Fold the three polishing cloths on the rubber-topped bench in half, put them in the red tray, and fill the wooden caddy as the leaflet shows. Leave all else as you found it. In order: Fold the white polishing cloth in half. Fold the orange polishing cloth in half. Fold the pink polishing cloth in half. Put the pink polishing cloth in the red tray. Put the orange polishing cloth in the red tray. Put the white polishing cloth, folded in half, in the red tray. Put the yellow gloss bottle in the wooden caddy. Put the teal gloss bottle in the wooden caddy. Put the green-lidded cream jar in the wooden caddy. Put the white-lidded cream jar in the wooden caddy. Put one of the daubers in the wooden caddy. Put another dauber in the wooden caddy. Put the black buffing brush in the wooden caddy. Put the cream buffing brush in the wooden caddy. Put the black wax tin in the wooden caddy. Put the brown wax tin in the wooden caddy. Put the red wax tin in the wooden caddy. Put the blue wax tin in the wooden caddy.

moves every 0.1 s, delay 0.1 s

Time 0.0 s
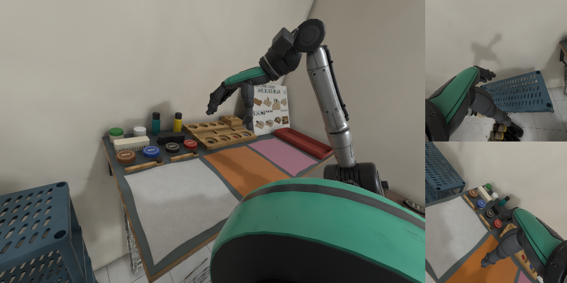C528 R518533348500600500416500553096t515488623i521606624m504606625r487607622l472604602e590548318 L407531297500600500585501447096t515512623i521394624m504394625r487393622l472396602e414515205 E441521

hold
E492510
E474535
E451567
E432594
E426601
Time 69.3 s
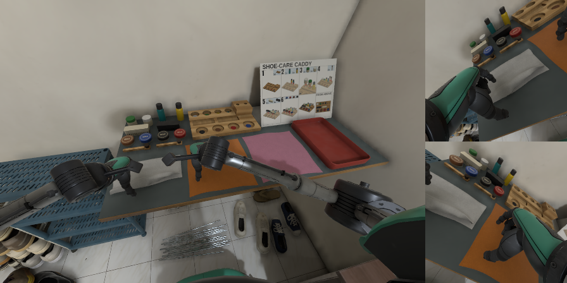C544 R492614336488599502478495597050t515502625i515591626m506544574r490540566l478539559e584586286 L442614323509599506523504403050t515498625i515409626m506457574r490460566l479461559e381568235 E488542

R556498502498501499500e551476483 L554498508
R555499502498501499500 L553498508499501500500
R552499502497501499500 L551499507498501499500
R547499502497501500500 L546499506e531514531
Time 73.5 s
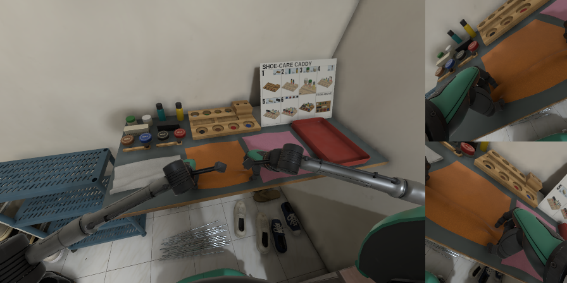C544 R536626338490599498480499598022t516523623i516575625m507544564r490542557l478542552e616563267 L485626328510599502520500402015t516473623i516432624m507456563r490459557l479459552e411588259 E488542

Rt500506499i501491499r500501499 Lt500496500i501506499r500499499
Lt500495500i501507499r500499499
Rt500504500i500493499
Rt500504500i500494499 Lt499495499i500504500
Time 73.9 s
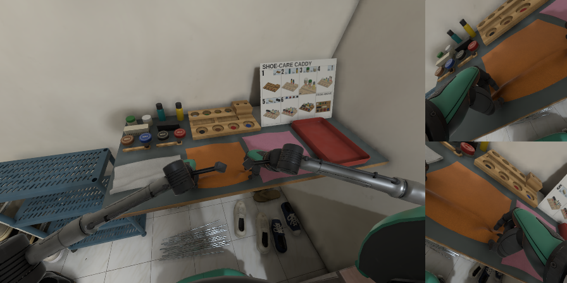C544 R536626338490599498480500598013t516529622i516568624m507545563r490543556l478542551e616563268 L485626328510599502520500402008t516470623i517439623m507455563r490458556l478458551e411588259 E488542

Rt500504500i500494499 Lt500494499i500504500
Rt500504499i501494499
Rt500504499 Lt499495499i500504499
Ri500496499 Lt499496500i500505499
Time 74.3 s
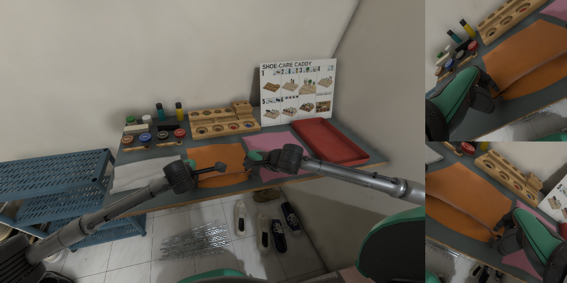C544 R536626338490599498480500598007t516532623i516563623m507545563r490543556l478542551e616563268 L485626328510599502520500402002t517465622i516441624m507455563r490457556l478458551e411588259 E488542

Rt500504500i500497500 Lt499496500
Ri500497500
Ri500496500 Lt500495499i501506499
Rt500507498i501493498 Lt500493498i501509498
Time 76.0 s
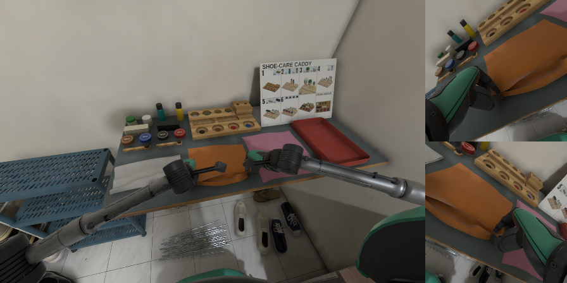C544 R536626338490599498480500598000t516540622i517556624m507545563r490543556l478542551e616563268 L485626329510599502520500402000t517461623i516445625m507455563r490457556l478458551e411587259 E488542

R499490503501500501500i502488496 L499491502501500501500
R499484505 L499485504503500501500i502513495
R499480505502500500500 L499480504
R499478505t500511496 L499479503503500500500
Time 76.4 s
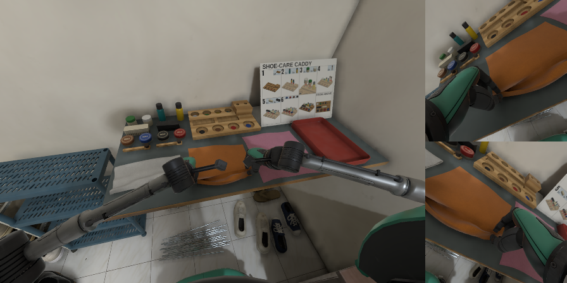C544 R536622339489599499480499598000t517540622i517556624m507545563r490543556l478542551e617561268 L484622329510599505520503402000t517461623i516447624m507455563r490457556l478458551e410586260 E488542

R499478504502500500500 L499477502503500500500t500486495
R499477502 L500476502503500501500
R500475501501500501500i501488495 L500475501503500501500
R500474500501500501500 L501475500504500501500i502514495e498492507
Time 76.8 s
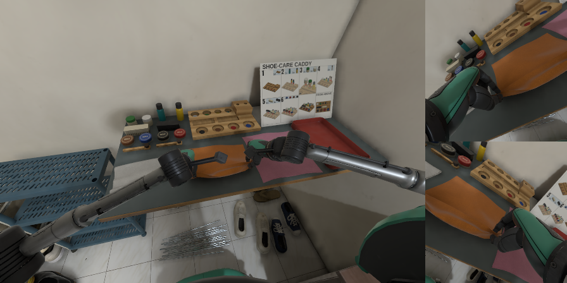C544 R535613340489599501480497598000t517540622i517556624m507545563r490543556l478542551e617558269 L484613330509599508520506402000t517461623i516447624m507455563r490457556l478458551e410584262 E488542

R500473500 L500473499505500501500
R500472500502500500500 L500471499505500501500
R500470500 L500471499505500501500t500484494
R500469500501500500500 L500469499505500501500i503514494
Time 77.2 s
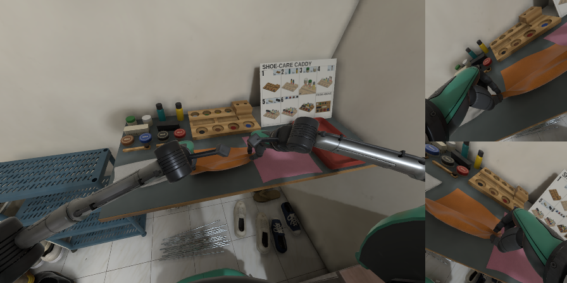C544 R535603340488599503480495598000t516540622i516556624m507545563r490543556l478542551e618554269 L484604330508599514520512403000t517462624i517447625m507455563r490457556l478458551e409582264 E488542

R500468500501500500500 L500468499505500501500
R501468500501500500500 L501467499504500501500
R500466499502500501500 L500466499504500502500e502488512
R500464499 L500465498505500502500e502486513
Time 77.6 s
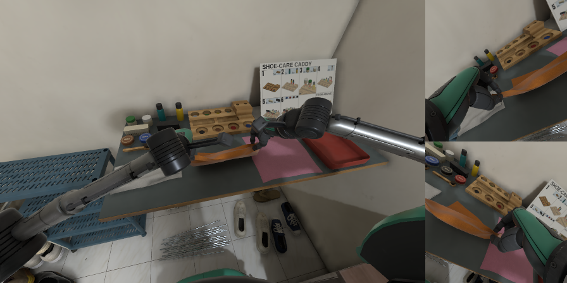C544 R535589340488599505480493598000t516540622i516556624m507545563r490543556l478542551e619549269 L484589330507597521520520404000t517461624i519447625m507455563r490457556l478458551e411578269 E488542

R500463499501500500500 L500463498505500501500
R500462499501499500500 L501463498505500501500
R500466499 L501466499504500501500
R501473499501500500500 L500473499503500501500
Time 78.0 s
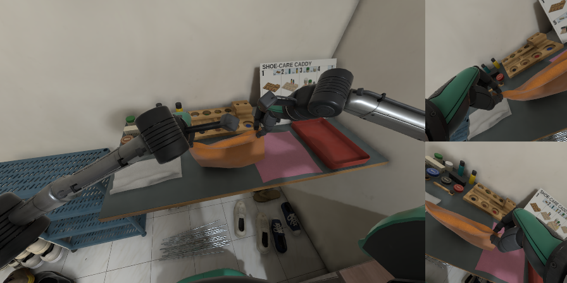C544 R535574340488599507480490598000t516540622i516556624m507545563r490543556l478542551e619547271 L484574330505596528519527406000t517461624i519447625m507455563r490457556l478458551e412572274 E488542

R500483499 L500483499
L500492499501500500500
hold
hold
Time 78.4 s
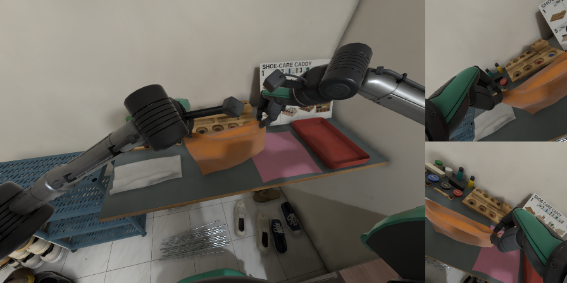C544 R536568339488599508480490597000t516540622i516556624m507545563r490543556l478542551e619547272 L484568329505595530519529406000t517461624i519447625m507455563r490457556l478458551e413571275 E488542

hold
hold
hold
hold
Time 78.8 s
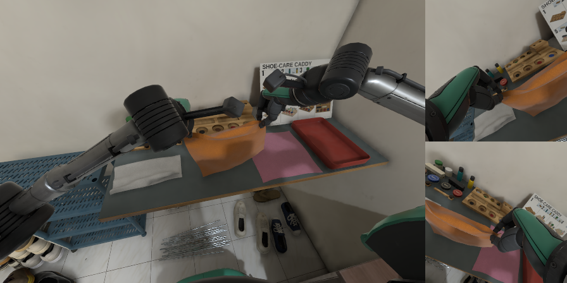C544 R536568339488599508480490597000t516540622i516556624m507545563r490543556l478542551e619547272 L484568329505595530519529406000t517461624i519447625m507455563r490457556l478458551e413571275 E488542

hold
hold
hold
hold
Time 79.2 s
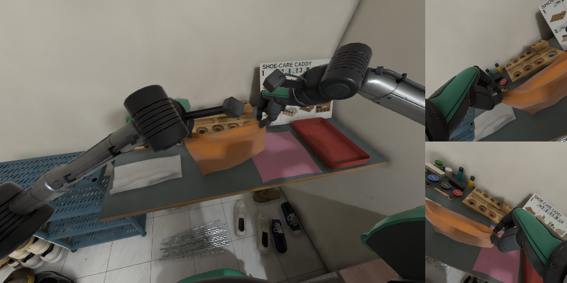C544 R536568339488599508480490597000t516540622i516556624m507545563r490543556l478542551e619547272 L484568329505595530519529406000t517461624i519447625m507455563r490457556l478458551e413571275 E488542

hold
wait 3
R500503500
R500507499 L500500500
R500513499 L500500500499500500500
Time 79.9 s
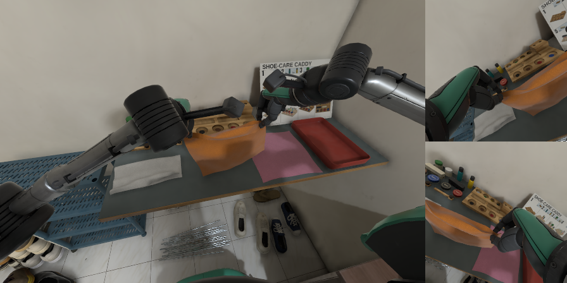C544 R536569340488599508480490597000t516540622i516556624m507545563r490543556l478542551e619547271 L484568329505595530519529406000t517461624i519447625m507455563r490457556l478458551e413571275 E488542

R499516500501500500500 L500501501
R499518501 L500501501499500500500
R499517500 L500501501499500500500
R500516501 L500501501
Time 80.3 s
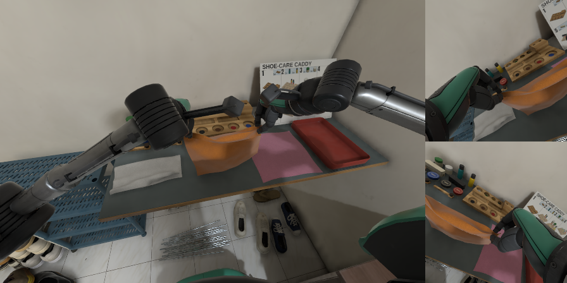C544 R535575340488599509480489597000t516540622i516556624m507545563r490543556l478542551e620547270 L484569330505596529519528406000t517461624i519447625m507455563r490457556l478458551e413571275 E488542

R500514501501500501500 L500501502499500500500
R500513502 L500502503498500499500
R499512503501500500500 L500503504498500499500
R498510507502500500500 L499506507498500499500
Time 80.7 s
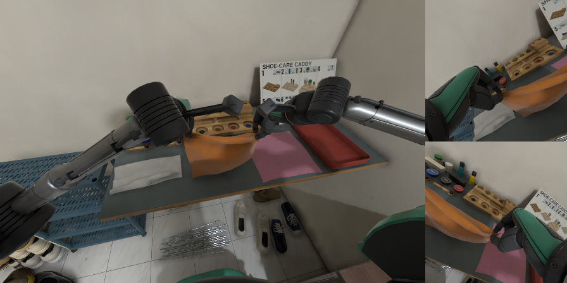C544 R535581340487599509480488597000t516540622i516556624m507545563r490543556l478542551e620548269 L484570331505596527519525405000t517461624i519447625m507455563r490457556l478458551e414571275 E488542

R497510510 L497507510498500500500
R497509513e495510507 L496509514498500500500
R497509515502500500500 L496510516498500500500
R497508516 L497511517498500499500
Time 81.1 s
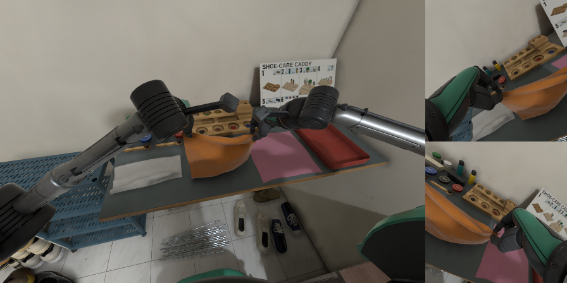C544 R534585345487599511480487597000t516541622i516556624m507545563r490543556l478542551e618552271 L483573335505597524519523405000t517461624i519447625m507455563r490457556l478458551e413572275 E488542

R496509515502500501500 L497510516e498499499
R497509515 L497511515
R497511514 L496511514500500500500
R497512514501500500500 L497512514
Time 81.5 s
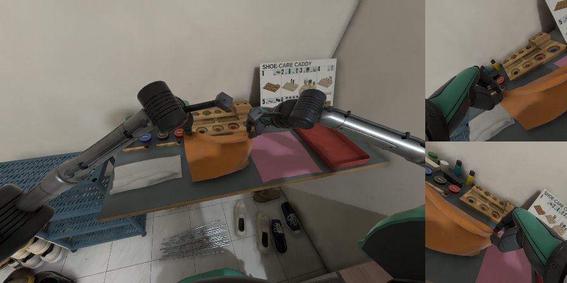C544 R533589351486598513480484597000t516541622i516556624m507545563r490543556l478542551e615557274 L482578341506597522519521404000t517461624i519447625m507455563r490457556l478458551e413572274 E488542

R497511514502500500500 L497511514
R497511514 L497512515
R497512514 L497512515
R497513514501501500500 L497513515
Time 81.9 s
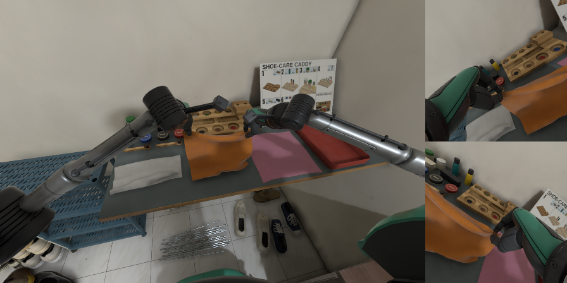C544 R532594356486598514480483597000t516541622i516556624m507545563r490543556l478542551e613561276 L481582347506597522519520404000t517461624i519447625m507455563r490457556l478458551e413573274 E488542

R497513514 L497513515
R496513514502500500500 L496513515
R497513514 L497513515
R497514514 L497514515
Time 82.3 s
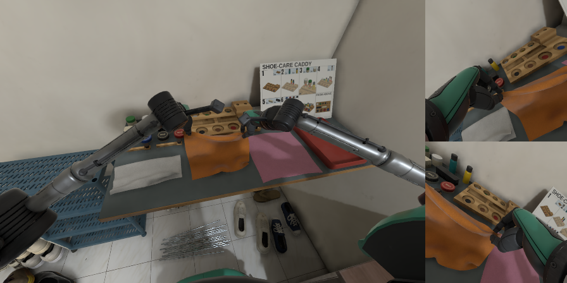C544 R530600363486598516480482596000t516541622i516556624m507545563r490543556l478542551e608566278 L480588353506597522519520404000t517461624i519447625m507455563r490457556l478458551e414574274 E488542

R497514515501500501500 L497515515
R497515515 L496515516
R497515515502500500500 L496516516
R497515515 L497516516e502500502
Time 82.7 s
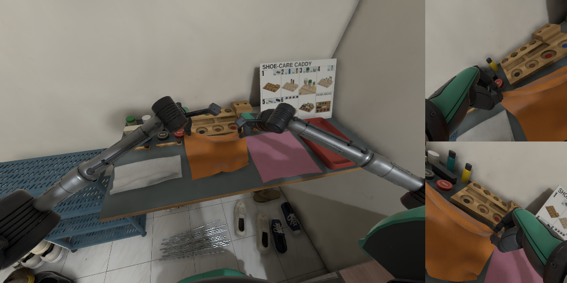C544 R529606369485598516480481596000t516541622i516556624m507545563r490543556l478542551e605570280 L478594360506597522519521404000t517461624i519447625m507455563r490457556l478458551e415575274 E488542

R496515514 L497516516
R497513512 L497512514
R498509509501500501500 L497509510
R499505504 L499505504
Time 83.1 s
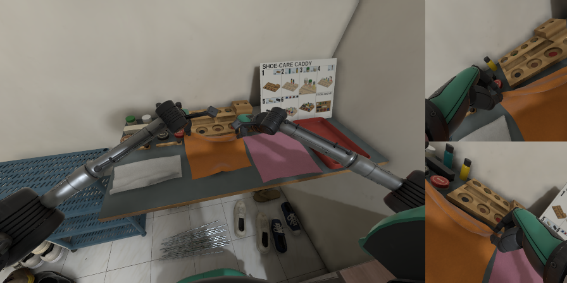C544 R528611374486597517480480596000t516541622i516556624m507545563r490543556l478542551e601573282 L477599366506597522519520404000t517461624i519447625m507455563r490457556l478458551e417575274 E488542

hold
hold
R500499500
hold
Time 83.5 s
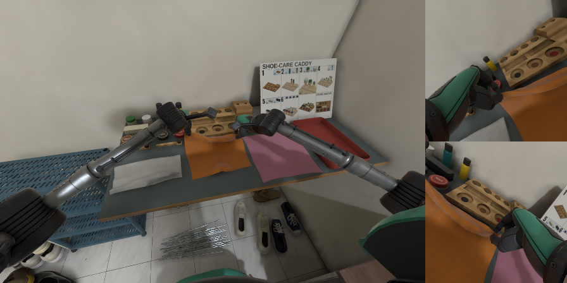C544 R528612375485597518480479596000t516541622i516556624m507545563r490543556l478542551e601574282 L477600367506597522519521404000t517461624i519447625m507455563r490457556l478458551e417575274 E488542

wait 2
R501500498 L501502497
R502501496 L502504493
R503503494 L504508487
R503505492 L505510483
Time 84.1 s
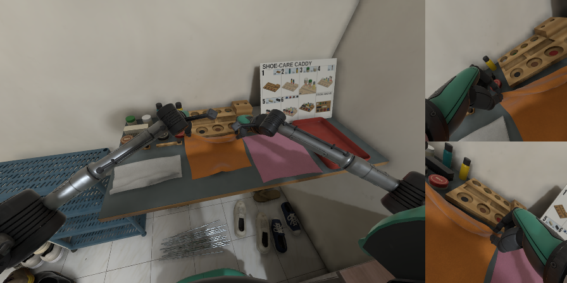C544 R528612374485597518480479596000t516541622i516556624m507545563r490543556l478542551e601573282 L477601365506597522519521404000t517461624i519447625m507455563r490457556l478458551e417576274 E488542

R503506491 L506512482
R503505491 L505512483
R503505491 L505511483
R503505491 L505511484
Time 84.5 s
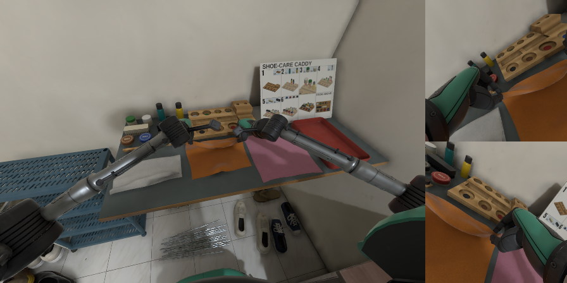C544 R530615371485597518481479596000t516541622i516556624m507545563r490543556l478542551e604573279 L480606358506597522519521404000t517461624i519447625m507455563r490457556l478458551e415580270 E488542

R503506491 L505511484
R503505491 L505511485499500500500e497504494
R503505492498500499500 L504511486498499500500e497503495
R503505493497499499500 L504510486497499499500
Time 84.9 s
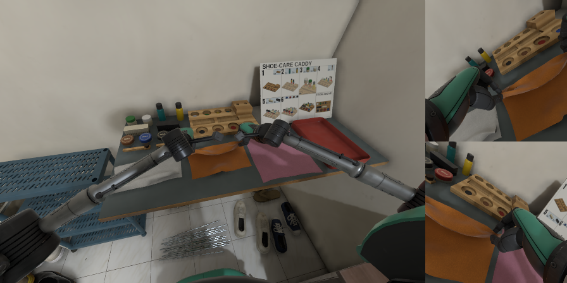C544 R531617367485597518481479596000t516541622i516556624m507545563r490543556l478542551e606573276 L482611352506597522519520404000t517461624i519447625m507455563r490457556l478458551e414582267 E488542

R502506493496499499500 L504511486497499499500
R502505493497499499500 L504510487497499499500
R502505493497499499500 L504510487497499500500
R503505493497498499500 L504510487497499500500
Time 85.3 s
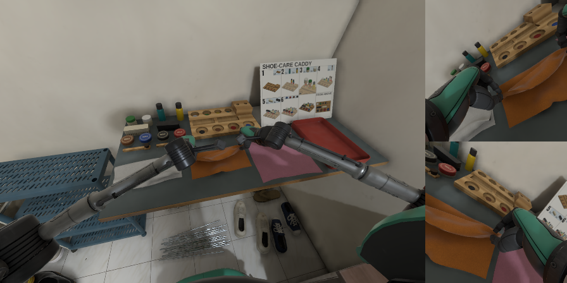C544 R532619364487598514479484596000t516541622i516556624m507545563r490543556l478542551e607572276 L483615346507598518521516404000t517461624i519447625m507455563r490457556l478458551e414584265 E488542

R503505493496499499500 L504510488497499499500
R503505493496499499500 L504509488497499499500
R502505493496499500500 L504509488497499499500
R502505493497499500500 L504509488497499499500
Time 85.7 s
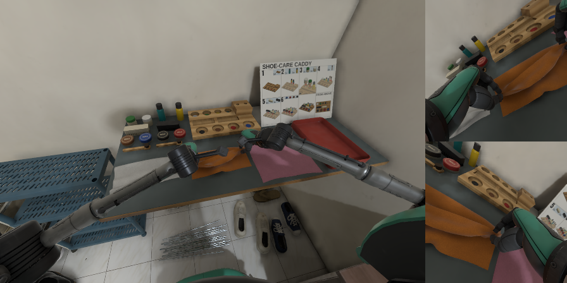C544 R533621362487599508477489597000t516541622i516556624m507545563r490543556l478542551e608571275 L485619341507599514523512403000t517461624i519447625m507455563r490457556l478458551e415586263 E488542

R502505493497499499500 L504509489497499499500
R502505494497499499500 L503509490497499500500
R502504495497499499500 L502508492497499500500
R501503496 L501505495
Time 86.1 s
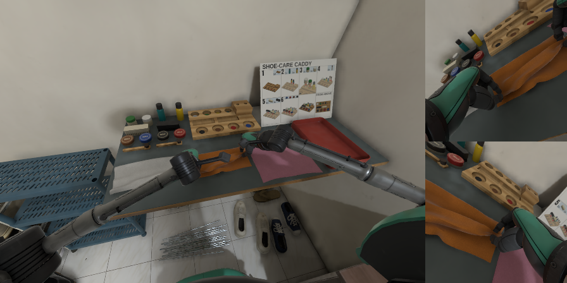C544 R534624359488599504476493597000t516540622i516556624m507545563r490543556l478542551e608570275 L486623337508599511524508403000t517461624i519447625m507455563r490457556l478458551e416588262 E488542

R500501498499499500500 L501502497
hold
hold
hold
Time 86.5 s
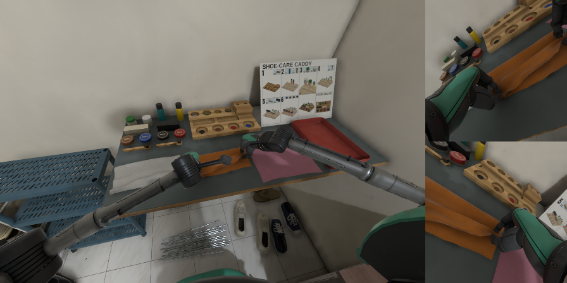C544 R534624358488599502475495597000t516540622i516556624m507545563r490543556l478542551e608570275 L486624336508599509524507403000t517461624i519447625m507455563r490457556l478458551e416588261 E488542

R501500499t501508497i502490496l500500501 L500500500t499487495i500511495r500500501
Rt499496500i500502500m500498503r500498504 L500500499t498499499i498499499m500501505r500500503l501502502
R501500497t499482502i499515501m500500506r500496505l501499504 L500500498t498513500i497485500m500500506r500502508l500501504
R500500496t499478502i499520502m500499507r500498505l501498505 L500500497t498518501i497481501m500502508r500501506l500502505
R501500496t499481501 Lt499518501i498482501m500502505r500501503
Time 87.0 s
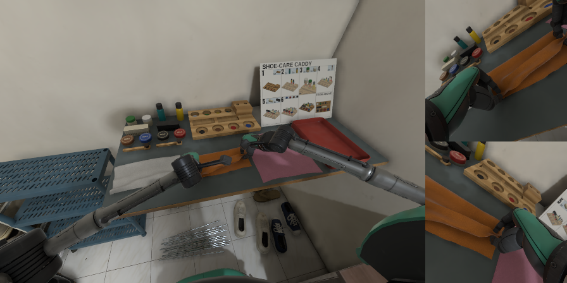C544 R534624357488599502475495597008t515531624i516564625m507544567r490540560l478541553e609570274 L486624335508599509524507403003t515466623i516440625m507456568r490459561l478460554e416589261 E488542

R501499496m500500502r500500502 L501500497t500509500i499492500m500501504r500500502l500500502
R501499496i500502500m500500504r500500502l500500502 Lt500503500r500500502l500500502
R501499496t500499500r500500502 L501500497m500499502
R501500497r500500502l500500502 L501499497r500500502l501500502
